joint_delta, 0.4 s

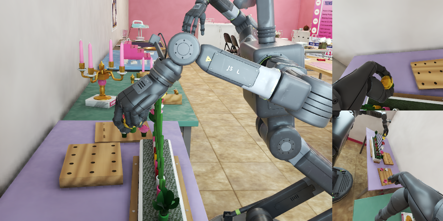R joints 37 110 15 110 145 -89 -27, 290 -328 397, 0 0 -100, 50 86 0, 96, tips 15 -12 123, 21 106 124, 4 106 125, -13 107 122, -28 104 102. L joints 108 89 -79 95 86 -73 44, 484 513 235, 10 -35 -93, -86 -51 10, 18, tips 15 -28 124, 23 -61 125, 7 -60 125, -10 -42 58, -21 -42 52. Torso joints 182. Base. Camera 385 1259 501, 2 -96 -29, -100 -3 3

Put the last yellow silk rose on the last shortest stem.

R500504504496504498499500 L499566495369616506272485t501495499i499505498m500501499r500500500l500500501 T497 B500500500
